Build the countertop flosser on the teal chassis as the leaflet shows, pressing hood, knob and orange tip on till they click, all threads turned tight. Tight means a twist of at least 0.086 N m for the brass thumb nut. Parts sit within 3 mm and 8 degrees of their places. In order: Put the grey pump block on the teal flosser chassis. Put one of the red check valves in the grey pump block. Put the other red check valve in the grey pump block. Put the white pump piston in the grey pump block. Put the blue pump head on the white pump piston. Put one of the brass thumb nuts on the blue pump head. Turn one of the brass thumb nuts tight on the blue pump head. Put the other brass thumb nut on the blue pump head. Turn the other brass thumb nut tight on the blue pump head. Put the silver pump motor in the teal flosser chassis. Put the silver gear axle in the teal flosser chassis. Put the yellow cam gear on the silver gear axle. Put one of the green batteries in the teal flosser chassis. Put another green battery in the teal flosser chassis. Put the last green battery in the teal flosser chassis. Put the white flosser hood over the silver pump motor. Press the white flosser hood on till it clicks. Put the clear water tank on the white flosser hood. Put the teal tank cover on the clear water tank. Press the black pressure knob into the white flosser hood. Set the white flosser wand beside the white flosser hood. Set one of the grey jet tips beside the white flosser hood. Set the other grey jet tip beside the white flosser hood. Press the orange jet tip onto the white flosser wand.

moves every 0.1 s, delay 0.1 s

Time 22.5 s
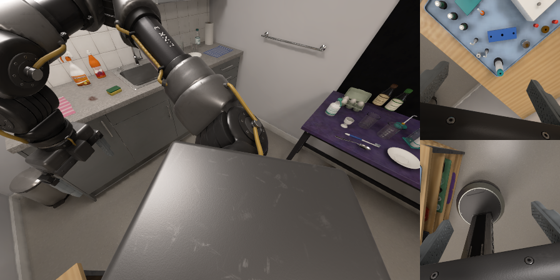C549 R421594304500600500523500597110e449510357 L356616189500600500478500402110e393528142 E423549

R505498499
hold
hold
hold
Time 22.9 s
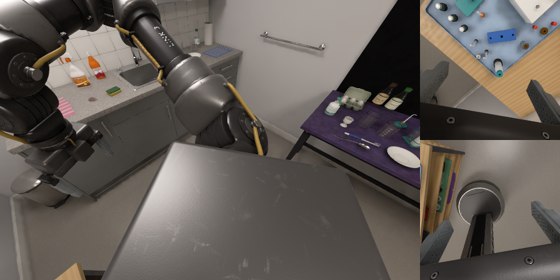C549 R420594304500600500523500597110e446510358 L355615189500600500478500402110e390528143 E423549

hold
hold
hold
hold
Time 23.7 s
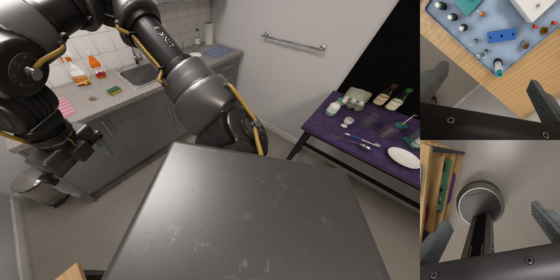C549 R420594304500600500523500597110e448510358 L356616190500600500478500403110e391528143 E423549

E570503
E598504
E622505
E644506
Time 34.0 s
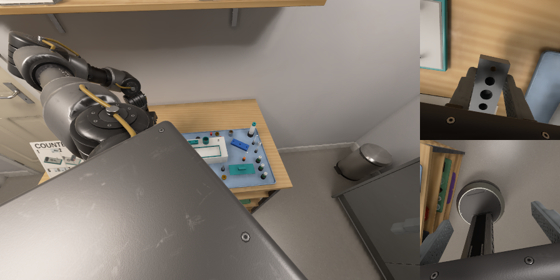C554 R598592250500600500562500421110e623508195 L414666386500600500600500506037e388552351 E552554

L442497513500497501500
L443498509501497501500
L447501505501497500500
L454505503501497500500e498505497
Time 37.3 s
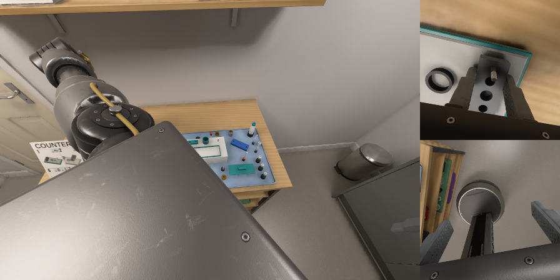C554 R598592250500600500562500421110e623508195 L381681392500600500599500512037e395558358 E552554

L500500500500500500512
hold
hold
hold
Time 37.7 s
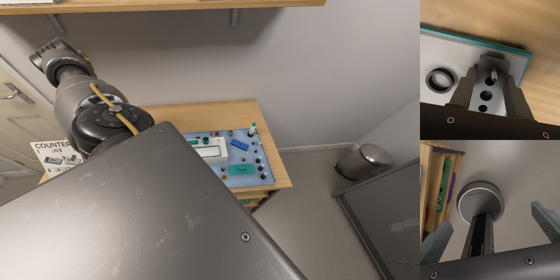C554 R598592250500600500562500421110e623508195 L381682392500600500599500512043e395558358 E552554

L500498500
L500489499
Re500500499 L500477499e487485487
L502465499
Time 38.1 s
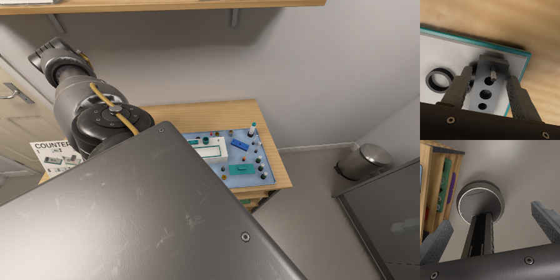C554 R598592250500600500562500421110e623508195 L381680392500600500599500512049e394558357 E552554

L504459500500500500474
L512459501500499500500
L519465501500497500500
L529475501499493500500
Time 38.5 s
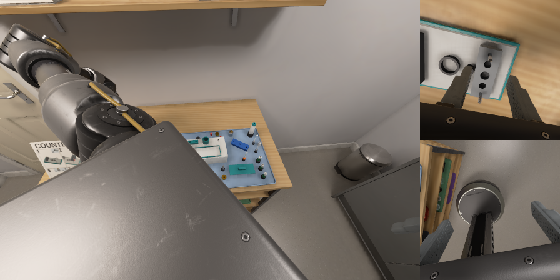C554 R599592250500600500562500421110e623508195 L383666392500600501599500512048e388548350 E552554

L536484501499490500500
L546493502499488500500
L552500501500486500500
L560505502500485499500
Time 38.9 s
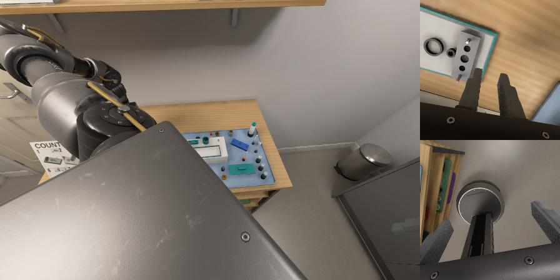C554 R598592250500600500562500421110e623508195 L396659392500600500597500523023e387545349 E552554

L562507502500484500500
L563508502499484500500
L564508502500483500500
L564508502500483500500
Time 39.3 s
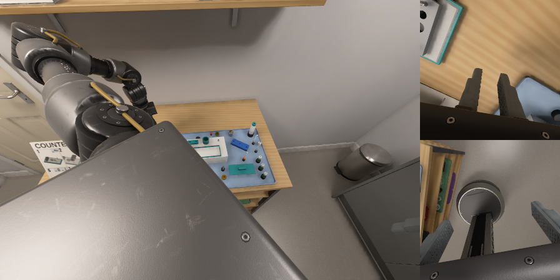C554 R598592250500600500562500421110e623508195 L418661393500600500590500543023e392550355 E552554

L564508501500483500500
L562508501500484500500
L562508501500484500500
L563508502500484500500
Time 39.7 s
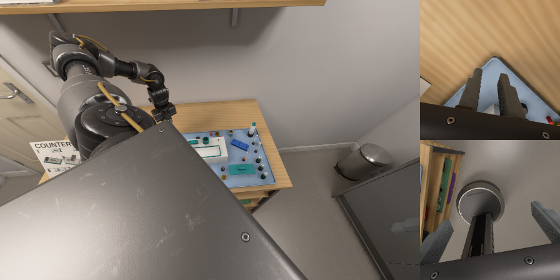C554 R598592250500600500562500421110e623508195 L442664393500600500579500561023e403557365 E552554

L563508502500484500500e544516525
L563508502500483499500
L563507502500483500500
L562508501500484500500
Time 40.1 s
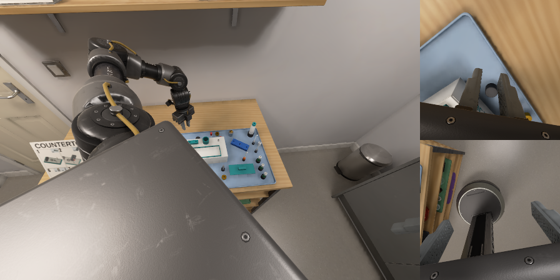C554 R598592250500600500562500421110e623508195 L466667394500600500564500577023e420564374 E552554

L562509502500485500500
L557512502500486500500
L550515501500489500500
L534516500500493500500
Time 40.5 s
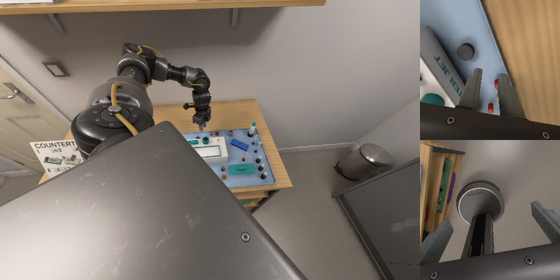C554 R598592250500600500562500421110e623508195 L489671395500600500547500588023e439570380 E552554

L518515500
L505509500
hold
hold
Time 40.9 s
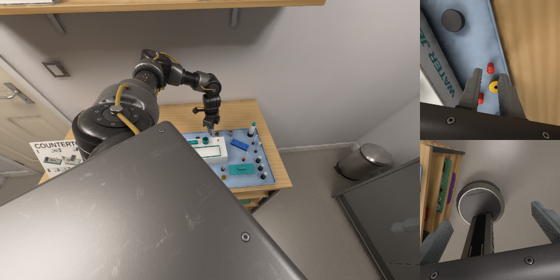C554 R598592250500600500562500421110e623508195 L498676395500600499541501591023e449575381 E552554

L500500500
hold
L500504501
L500510501
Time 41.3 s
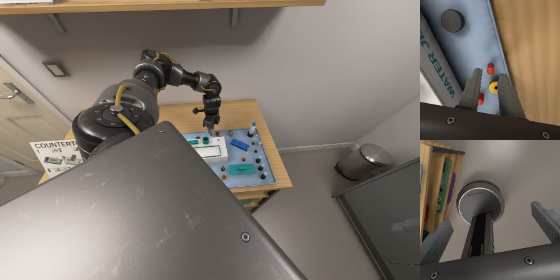C554 R598592250500600500562500421110e623508195 L498676395500600500542500591023e449575381 E552554

L500515501
L500516500
L500512500
hold
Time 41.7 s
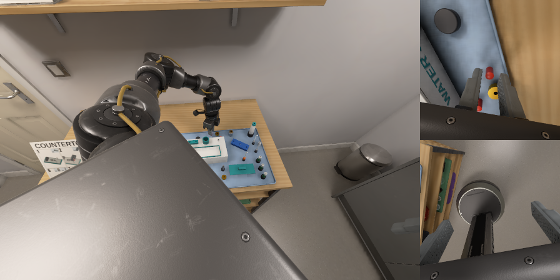C554 R598592250500600500562500421110e623508195 L498681395500600500542500591023e450577381 E552554

L500501500
hold
L499500500500500500484
hold
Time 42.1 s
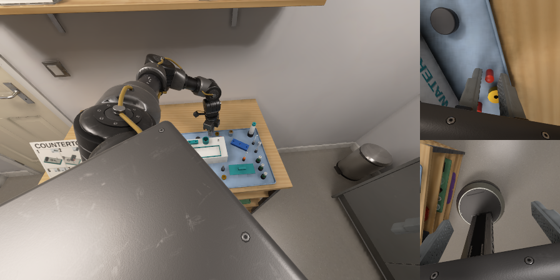C554 R598592250500600500562500421110e623508195 L498682395500600500542500591023e451578380 E552554

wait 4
L500500500500500500495
hold
hold
L500492500
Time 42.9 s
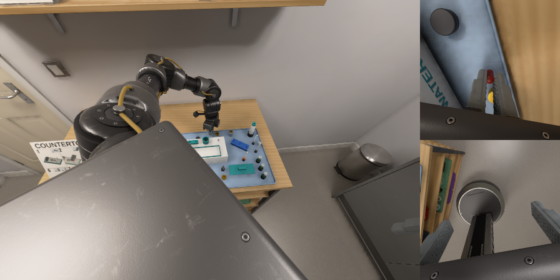C554 R598592250500600500562500421110e623508195 L498683395500600500542500591011e451578380 E552554

L497484499
L488477499501501500500
L476477499500502500500
L460479499500506500500
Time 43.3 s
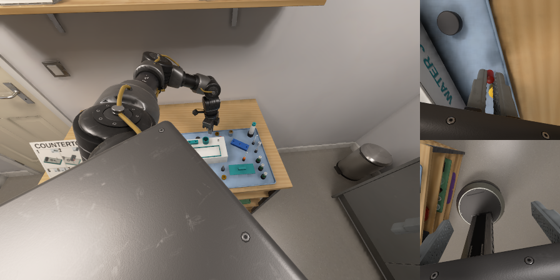C554 R598592250500600500562500421110e623508195 L497678395500600500542500591011e448575380 E552554

L450482498499509500500
L442486498500511500500
L441488498500512500500
L441490498500512500500
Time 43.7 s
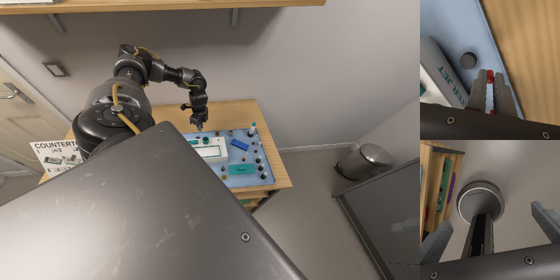C554 R598592250500600500562500421110e623508195 L480671395500600500551500586011e431569378 E552554

L441490497499512500500
L441491497499511500500
L441491498500511500500
L441492498500512500500
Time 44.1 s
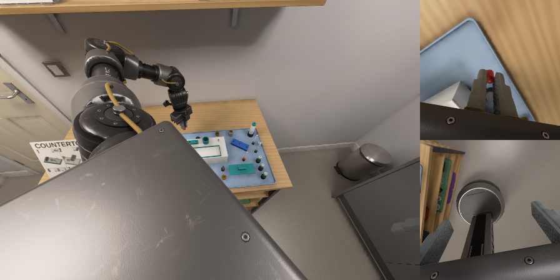C554 R598592250500600500562500421110e623508195 L457667394500600500564500577011e413562371 E552554

L440493498500512500500
L439494498500512500500
Re500500501 L441495498500511500500e470485475
L440495498500511500500
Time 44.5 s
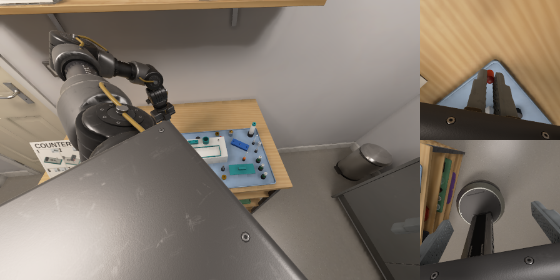C554 R599592250500600500562500421110e623508195 L435664393500600500575500566011e400555363 E552554

L441496498500511500500
L440498497500512500500
L440499498501512500500
L440500498501512500500
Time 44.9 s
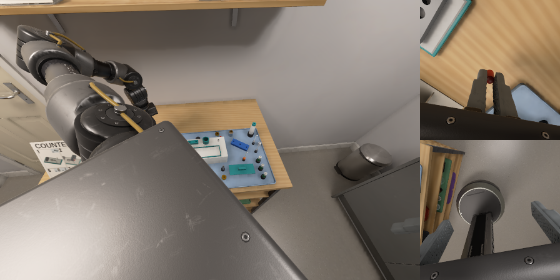C554 R599592250500600500562500421110e623508195 L413663393500600499584500554011e391550354 E552554

L441501498501511500500
L444504498500510501500
L451507498500508501500e497504497
L467511499e501507502
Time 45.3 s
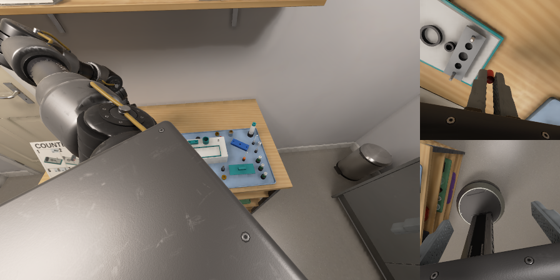C554 R598592250500600500562500421110e623508195 L390664392500600500591500542011e388547350 E552554

L483512500500502500500e502507503
L495508500
hold
hold
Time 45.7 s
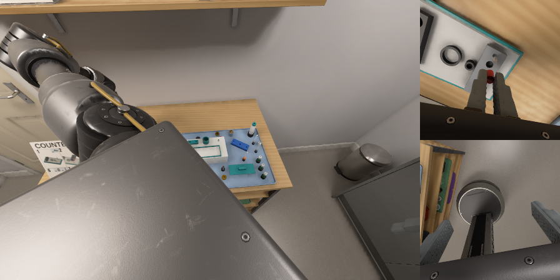C554 R599592250500600500562500421110e623508195 L381667392500600500593500537011e389549351 E552554

hold
hold
L500508500
L500515500
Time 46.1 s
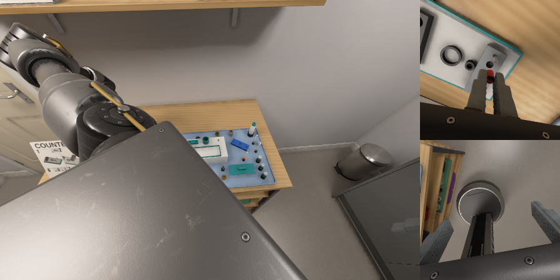C554 R598592250500600500562500421110e623508195 L381667392500600500593500537011e388549351 E552554

L501520500
L500517500
L500514500
L500510499
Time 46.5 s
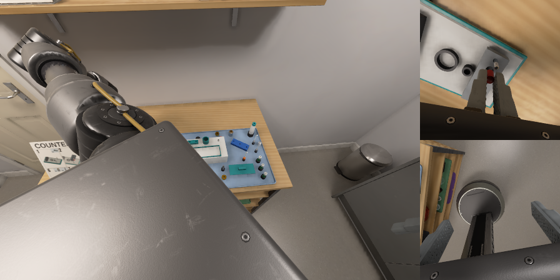C554 R598592250500600500562500421110e623508195 L381674392500600500593500537011e391553354 E552554

L500509499
L500509500
hold
L500503500
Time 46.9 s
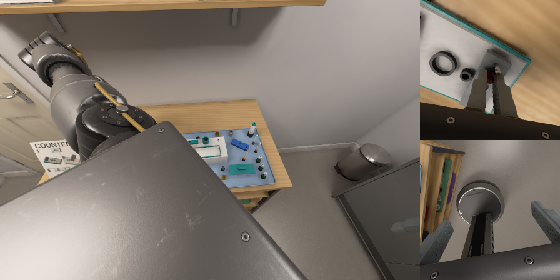C554 R598592250500600500562500421110e623508195 L381677392500600500593500537011e393555357 E552554

hold
hold
L500500499500500500513
hold
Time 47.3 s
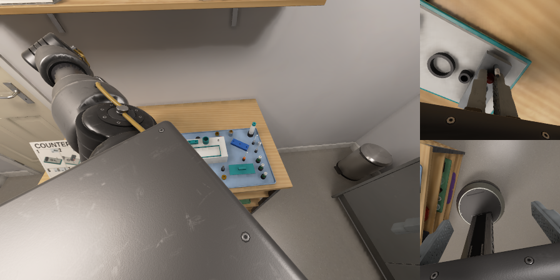C554 R598592250500600500562500421110e623508195 L381678392500600500593500538011e394556357 E552554

hold
hold
L500498500
L500490500e497491497
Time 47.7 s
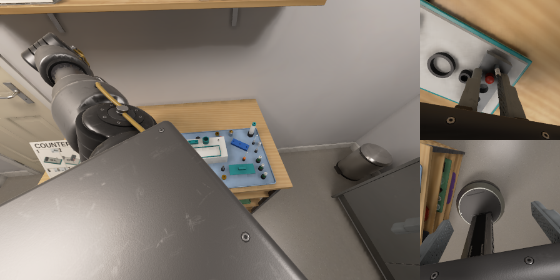C554 R598592250500600500562500421110e623508195 L381678392500600500593500537024e394555357 E552554

Re500499501 L502480500e494484494
L508473501
L517472503
L529474506
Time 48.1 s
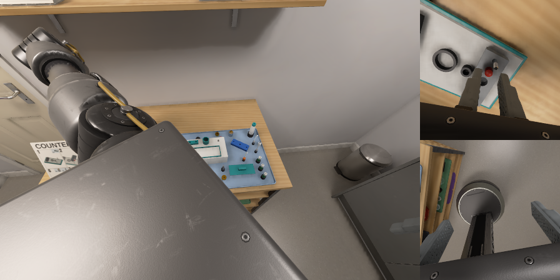C554 R599592250500600500562500421110e623508195 L382673392500600500593500538024e392551355 E552554

L540480509
L551489511
L558495512
L563499513500501500500
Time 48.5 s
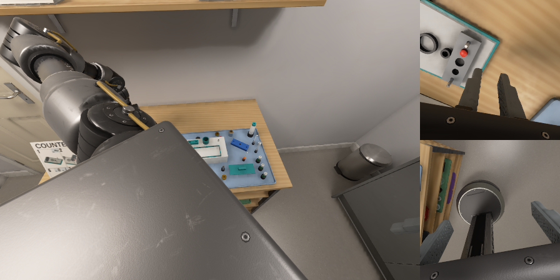C554 R599592250500600500562500421110e623508195 L396665395500600500593500538024e391547354 E552554

L563499512
L564499511
L564499509
L564500506
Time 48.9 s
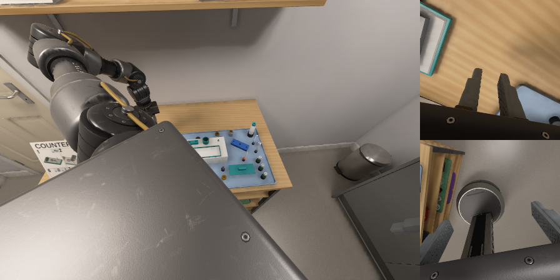C554 R598592250500600500562500421110e623508195 L419664399500600500593500537024e397552360 E552554

L564500503
L565500500
L565499499500501500500
L565499495
